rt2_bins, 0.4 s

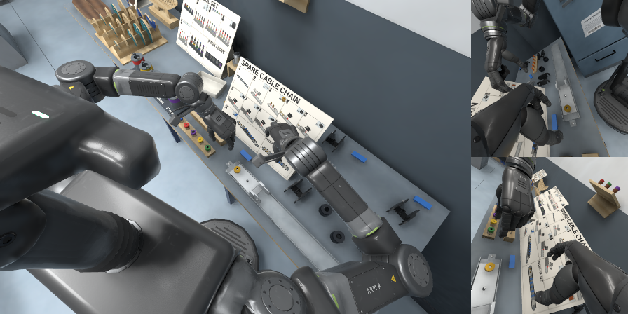R 409 -79 210, 14 11 -98, 76 63 17, 76, tips 15 1 124, 24 92 126, 7 92 125, -10 41 66, -22 39 60. L 357 85 174, 1 0 -100, 7 100 0, 39, tips 15 -7 125, 15 -77 126, 6 -44 74, -10 -40 66, -21 -39 59. Base. Camera 48 -164 817, 39 25 -88, 49 -87 -3

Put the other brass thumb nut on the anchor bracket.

0 128 128 128 128 128 128 52 128 128 128 128 128 128 128 128 128 128 128 128 128 128 128 164 177 169 128 127 174 206 128 118 127 129 141 126 128 128 126 128 127 126 128 127 126 128 128 128
